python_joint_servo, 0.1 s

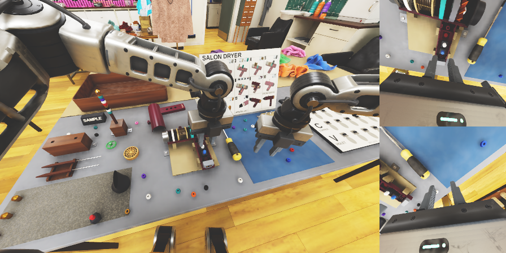R joints 108 61 -114 127 -88 78 78, 344 -230 111, 0 0 -100, -25 -97 0, 37. L joints 105 6 -106 98 -77 74 103, 367 -46 122, 0 0 -100, 25 -97 0, 27. Torso joints 385. Base. Head 1 47. Camera 120 2 455, 68 2 -73, 2 -100 0
right.servo_j([1.883, 1.072, -1.991, 2.222, -1.535, 1.368, 1.368])
right.gripper.move(0.037)
left.servo_j([1.826, 0.097, -1.853, 1.710, -1.347, 1.286, 1.795])
left.gripper.move(0.027)
torso.move(0.385)
base.move(0.000, 0.000, 0.000)
head.move(0.024, 0.820)

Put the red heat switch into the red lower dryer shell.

right.servo_j([1.883, 1.070, -1.991, 2.221, -1.535, 1.369, 1.369])
left.servo_j([1.826, 0.098, -1.853, 1.710, -1.348, 1.286, 1.795])
base.move(0.000, 0.000, 0.010)
